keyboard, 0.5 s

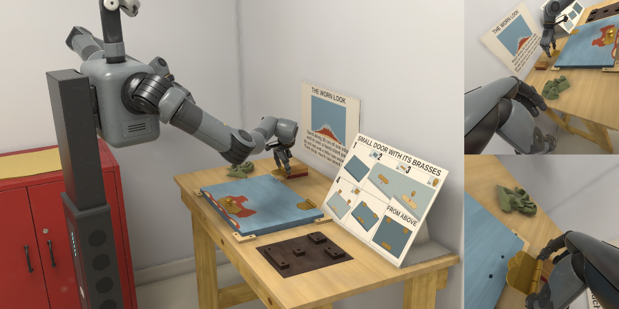R 170 731 1915, 22 97 8, -25 -2 97, 35, tips 16 12 123, 27 81 125, 6 45 64, -14 42 57. L -251 557 2191, -2 100 -7, -96 0 28, 41, tips 17 -18 123, 26 -75 125, 6 -75 125, -15 -75 121. Camera 803, -2 33 94, 100 5 0

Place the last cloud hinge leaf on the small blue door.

R> a21 f11 s11 k1 e1 j3 x15 L> x1
